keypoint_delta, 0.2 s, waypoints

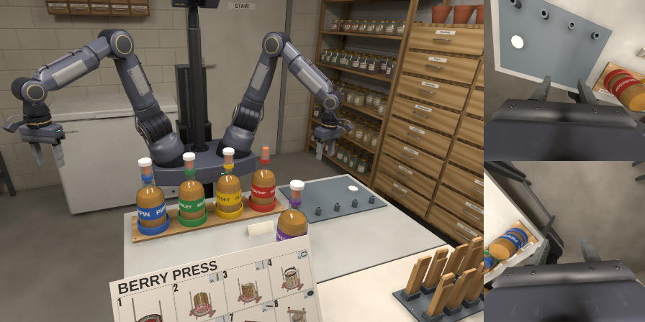R -595 415 835, 0 100 0, -99 0 16, 60. L 346 498 1099, -1 100 0, -83 -1 -55, 54. Base. Camera 1447, 1 43 90, 100 -2 0

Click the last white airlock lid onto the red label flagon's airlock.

R500500500 L542528514502501493504500506 B500500500
